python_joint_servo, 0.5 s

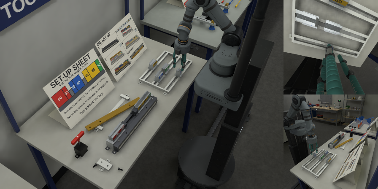R joints 80 -90 38 132 -2 12 -54, 362 -109 951, 0 0 -100, 87 -50 0, 54. Torso joints 888. Base. Camera -220 1310 2295, 36 -58 -73, -85 -53 0
arm.servo_j([1.404, -1.568, 0.663, 2.302, -0.041, 0.203, -0.944])
arm.gripper.move(0.054)
torso.move(0.888)
base.move(0.000, 0.000, 0.000)

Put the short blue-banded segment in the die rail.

arm.servo_j([1.419, -1.585, 0.792, 2.278, 0.002, 0.079, -0.931])
torso.move(0.887)
